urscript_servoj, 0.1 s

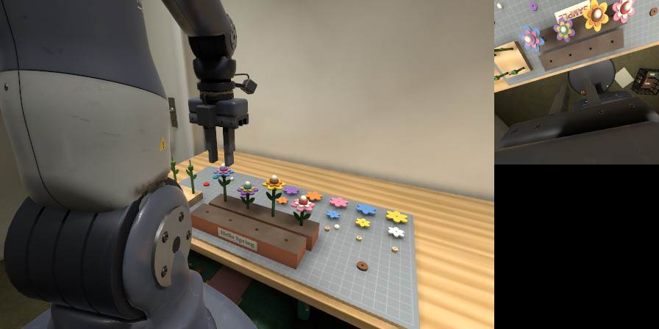R joints -19 8 110 -1 62 19, 348 95 235, 0 -1 -100, 0 -100 1, 30. Torso joints 542. Base. Camera -31 -192 421, 79 47 -39, 50 -86 -1
servoj([-0.3237, 0.1382, 1.9189, -0.0100, 1.0876, 0.3291])
rq_move(186)
set_torso([0.542])
set_base([0.000, 0.000, 0.0000])

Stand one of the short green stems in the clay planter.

servoj([-0.4513, 0.2423, 1.8476, -0.0007, 1.0507, 0.4520])
